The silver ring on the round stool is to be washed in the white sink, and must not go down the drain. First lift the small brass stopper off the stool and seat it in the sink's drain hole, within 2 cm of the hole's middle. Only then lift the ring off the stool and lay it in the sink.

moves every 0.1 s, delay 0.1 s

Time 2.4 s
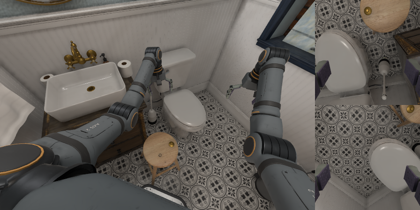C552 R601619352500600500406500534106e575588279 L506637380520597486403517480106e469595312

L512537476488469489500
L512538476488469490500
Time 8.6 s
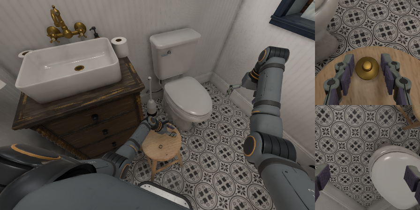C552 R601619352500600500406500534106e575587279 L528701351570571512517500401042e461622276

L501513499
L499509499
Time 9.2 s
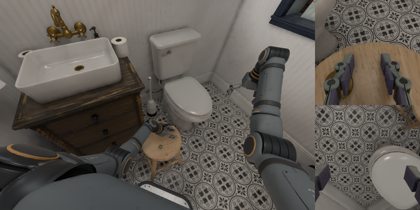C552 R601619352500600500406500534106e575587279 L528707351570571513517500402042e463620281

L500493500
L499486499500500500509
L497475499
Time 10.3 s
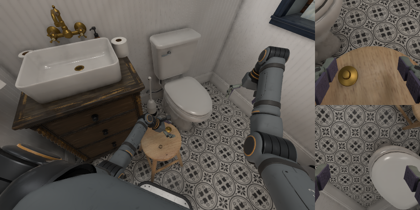C552 R601619352500600500406500534106e575587279 L523689350569571513518501402090e457624269

hold
L500499500
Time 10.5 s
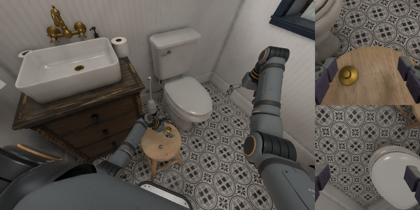C552 R601619352500600500406500534106e575587279 L523689350569571513518500402090e457624269

hold
L499501503500500499487
L497503508500499499500
L494509515500498500460
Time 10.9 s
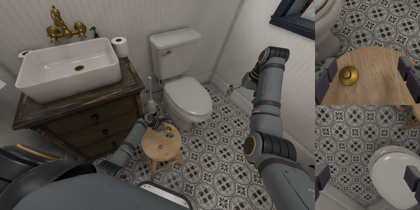C552 R601619352500600500406500534106e575587279 L523689350569571513518500402090e457624270

L493515522500497500500
L492524524500496500471
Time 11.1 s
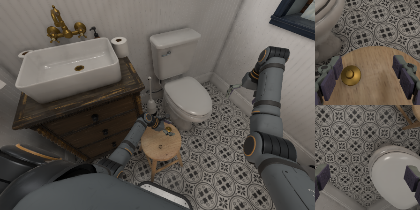C552 R601619352500600500406500534106e575587279 L522690352570570513518500402071e456624272

L492529522500496500500
L493530516
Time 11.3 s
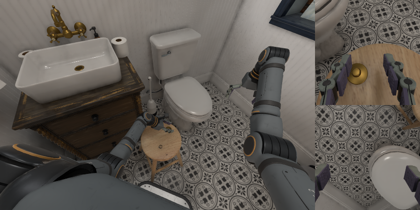C552 R601619352500600500406500534106e575587279 L521694357570570514520500402043e457622277

L496526509
L498520504
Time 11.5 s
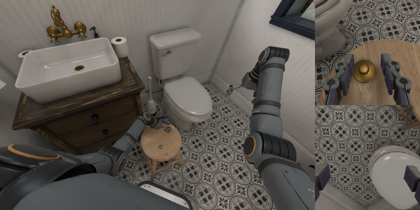C552 R601619352500600500406500534106e575588279 L520700360570570515522499402042e458620283

L499515501
L499509500
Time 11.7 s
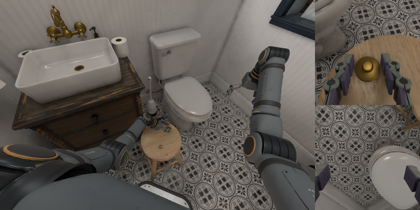C552 R601619352500600500406500534106e575588279 L519704361569570516522500403042e459618288

hold
hold
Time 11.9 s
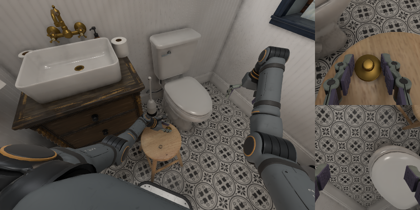C552 R601619352500600500406500534106e575588279 L519706361569570516522500403042e461616291

hold
hold
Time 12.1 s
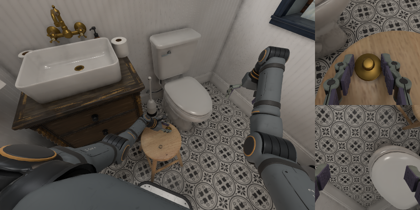C552 R601619352500600500406500534106e575588279 L519707361569570516522500403042e461616291

L500498499500500500472
hold
hold
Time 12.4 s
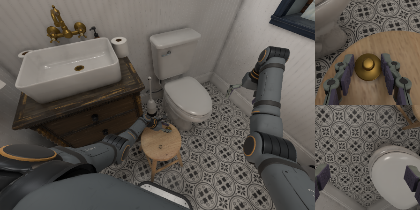C552 R601619352500600500406500534106e575587279 L519707361569571516523500403042e461616291

hold
hold
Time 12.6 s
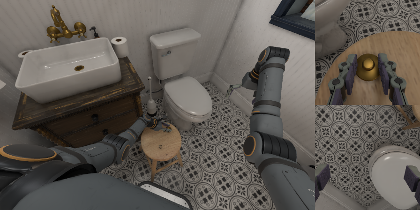C552 R601619352500600500406500534106e575587279 L519707361569571516523500403027e461616291

hold
hold
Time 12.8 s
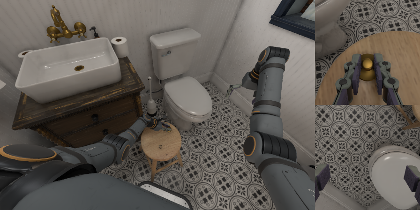C552 R601619352500600500406500534106e575587279 L519707361569571516523500403019e461616291

hold
L500494499500500500494
L500486500
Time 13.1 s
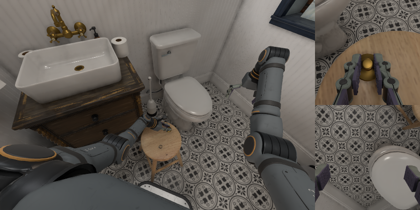C552 R601619352500600500406500534106e575587279 L519707361569571516523500403019e461616291

L499473498500500499500
L496458494499499499500
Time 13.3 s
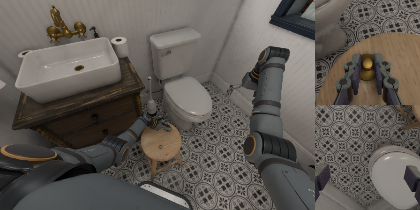C552 R601619352500600500406500534106e575587279 L519704361569571516523500403018e460617289

L490446490498498499500
L484439487498497500500
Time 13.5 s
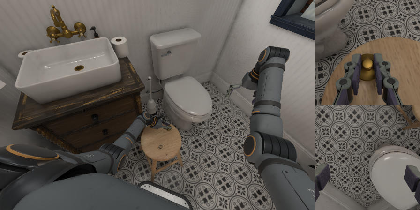C552 R601619352500600500406500534106e575587279 L518697360569571516523499403018e458620284

L479437486498496500500
L477436487498495500500
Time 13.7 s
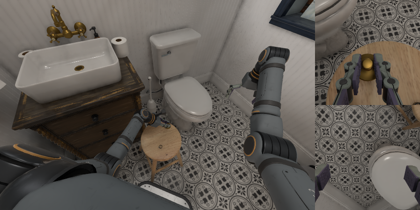C552 R601619352500600500406500534106e575587279 L515687359568571517526498403018e453623276

L476436489498495500500
L476436492499496501500
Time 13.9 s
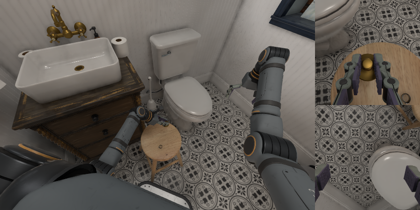C552 R601619352500600500406500534106e575587279 L511676356567572519529498404018e448625270

L476436495499497501500
L477435500500497500500
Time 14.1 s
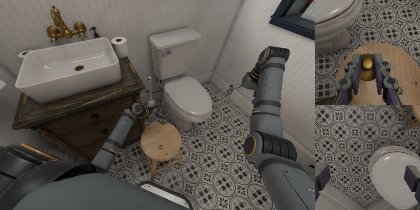C552 R601619352500600500406500534106e575587279 L507665355566572520532498405018e443625267

L477435504500497500500
L478435509
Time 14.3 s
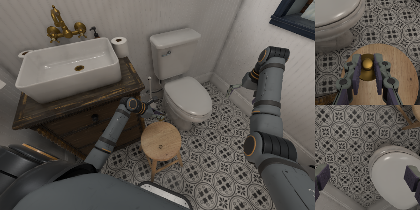C552 R601619352500600500406500534106e575587279 L503653355565573522534498406018e437624268

L477435513501499501500
L477436517501499501500
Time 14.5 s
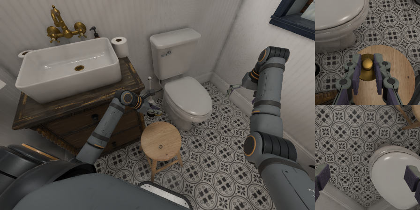C552 R601619352500600500406500534106e575587279 L500645356565573523535498406018e431622271

L474438520501499501500
L472440522501498501500
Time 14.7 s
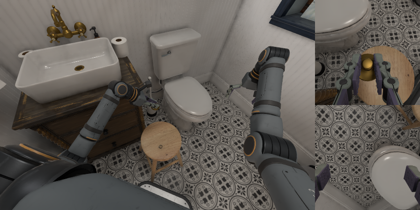C552 R601619352500600500406500534106e575587279 L495632360564573524536499407018e424618277

L470442524501497502500
L468443525501496502500
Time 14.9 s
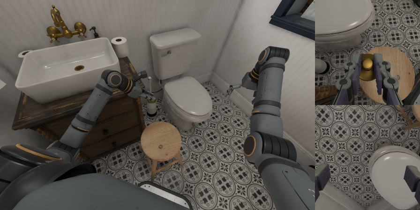C552 R601619352500600500406500534106e575587279 L490621364563573524537499407018e418612283

L465445526501495501500
L462447526501494501500
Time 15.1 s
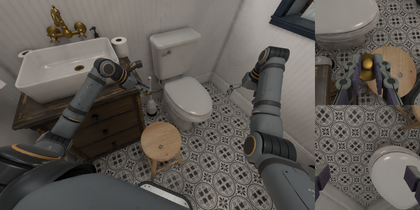C552 R601619352500600500406500534106e575587279 L485612368562574526539500408018e413605289

L460450526500493500500
L458451525500493500500
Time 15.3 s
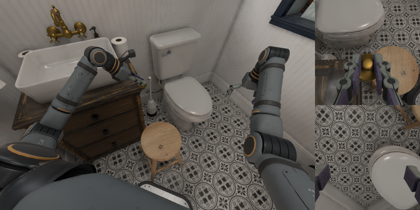C552 R601619352500600500406500534106e575587279 L478603373560574528542501409018e407598293

L456454525500492500500
L453456525501491500500
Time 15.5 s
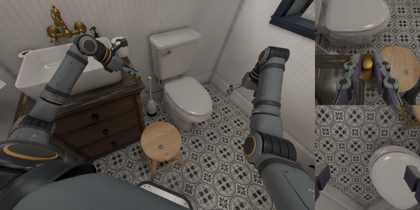C552 R601619352500600500406500534106e575587279 L471595378559574530546500411018e403591296

L450461525501490499500
L446465525501490499500
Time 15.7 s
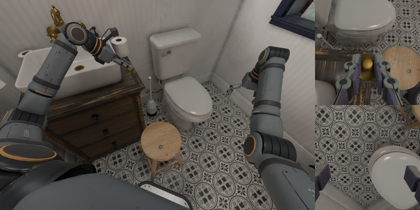C552 R601619352500600500406500534106e575587279 L463587382558574534551500414018e400584298

L443472524500489498500
L440478523500489499500
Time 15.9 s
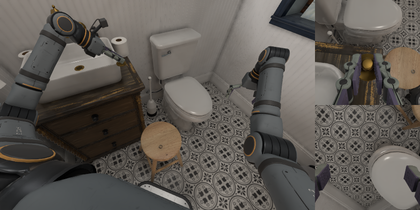C552 R601619352500600500406500534106e575587279 L453581387556574537555500417018e397579298

L438486522500488499500
L436493520500488499500
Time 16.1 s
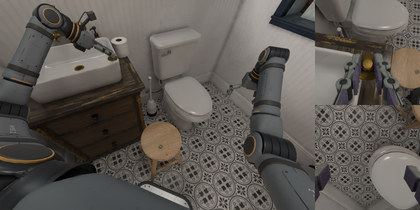C552 R601619352500600500406500534106e575587279 L443578391555573540561498421018e394574298

L435501519500488499500
L435507517500488499500
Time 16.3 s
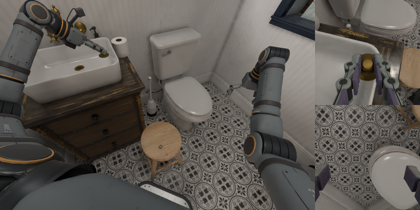C552 R601619352500600500406500534106e575587279 L432577395553573544566498425018e393571297

L435513515500487499500
L436518512499487500500
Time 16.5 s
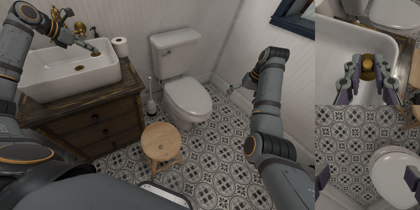C552 R601619352500600500406500534106e575587279 L423578398551572547570497428018e391569296

L436522509499486500500
L436524507500486501500
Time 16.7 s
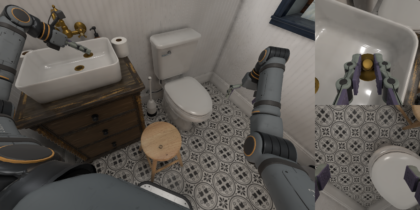C552 R601619352500600500406500534106e575587279 L409581401547572551576496435018e390567295

L436525504501485501500
L436526502501484502500
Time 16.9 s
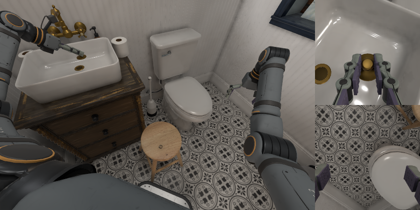C552 R601619352500600500406500534106e575587279 L398585402543572555581495442018e390566294

L438524500502484502500
L441521499502484502500
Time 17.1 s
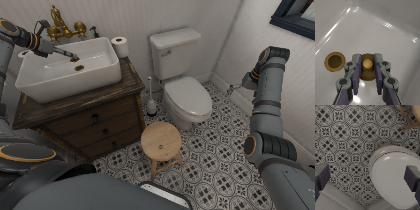C552 R601619352500600500406500534106e576587279 L387590403538572559586496450018e389565293

L449516498503486502500
L462511498502488502500
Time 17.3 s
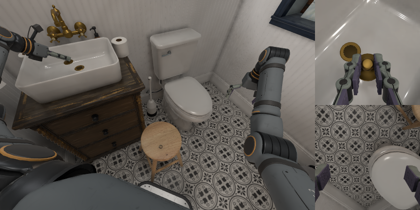C552 R601619352500600500406500534106e576587279 L376593403532571563591497458018e388565292

L476506498502492502500
hold
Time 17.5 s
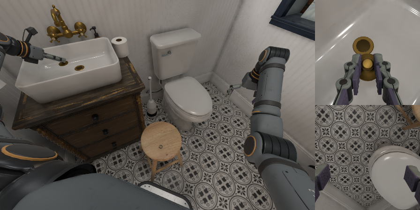C552 R602619352500600500406500534106e576587279 L370595403527570566593499464018e388564291

hold
hold
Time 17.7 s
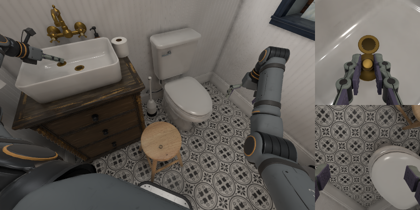C552 R601619352500600500406500534106e576587279 L368596403525570567594499466018e387564291

hold
L501499497
L501499498
L503501502500498500500
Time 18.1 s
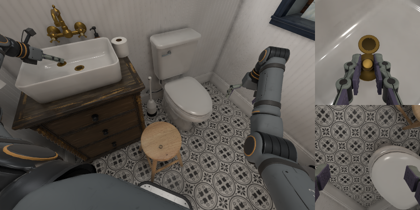C552 R602619352500600500406500534106e576587279 L368596403524570567594500466018e387564291

L506504509500495500500
L510510517500490501500
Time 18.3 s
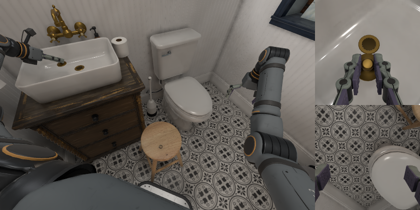C552 R602619352500600500406500534106e576587279 L368596404524570567594499466018e388564292

L512514523500485501500
L513518527500482501500
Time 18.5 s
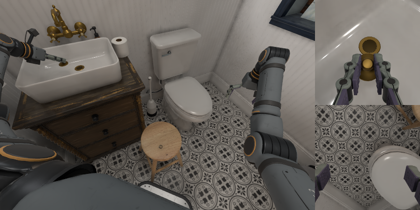C552 R602618352500600500406500534106e576587279 L368597405522570567595499469018e389567293

L513520528501481500500
L513523527501484500500
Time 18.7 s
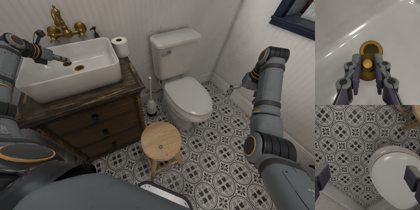C552 R601619352500600500406500534106e576587279 L371601411514571569598500480018e392571296

L512526524501488500500
L510526517
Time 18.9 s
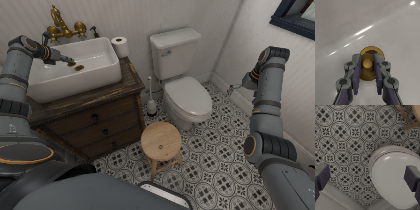C552 R601619352500600500406500534106e575587279 L373605416507571570600499491018e396575299

L507523510
L503517504
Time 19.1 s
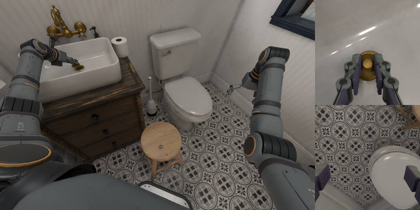C552 R601619352500600500406500534106e575588279 L375610420504571571600499496018e401577303

L501511500500499501500
hold
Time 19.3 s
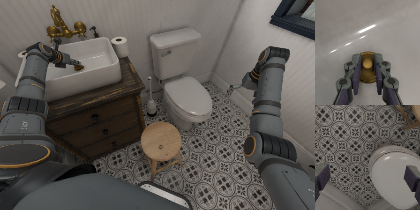C552 R601619352500600500406500534106e575588279 L375614421503570571600499496018e403578304

L501501498
hold
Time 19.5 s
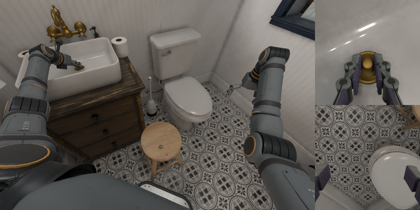C552 R601619352500600500406500534106e575588279 L375615422502570571600500497018e403579305

hold
L501500498500500500517
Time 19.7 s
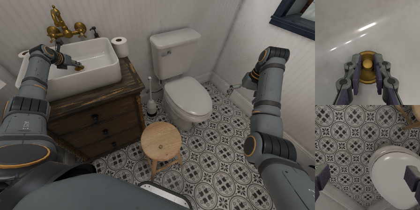C552 R601619352500600500406500534106e575588279 L375615422502570571600500497018e403579305

hold
hold
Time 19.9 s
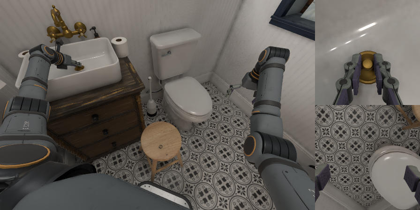C552 R601619352500600500406500534106e575587279 L375615422502570571600500497020e403579305

hold
hold
